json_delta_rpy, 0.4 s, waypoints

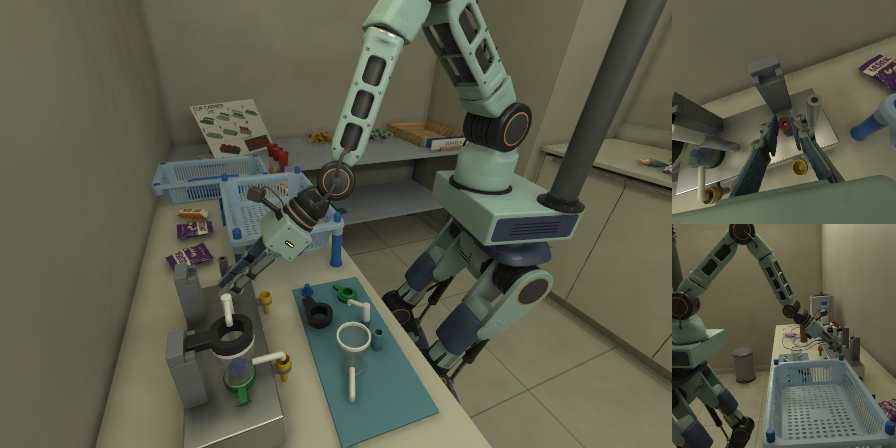R 632 190 125, 72 9 -69, 13 -99 0, 22. Base. Camera 515 655 509, -15 -86 -49, -99 16 3

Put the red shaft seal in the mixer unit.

{"arm": {"position": {"x": -1.0, "y": 0.3, "z": -16.1}, "rotation": {"roll": -0.1, "pitch": 0.6, "yaw": 0.0}, "grip": 0.00}, "base": {"forward": 0.0, "left": 0.1, "turn_left": 0.0}}
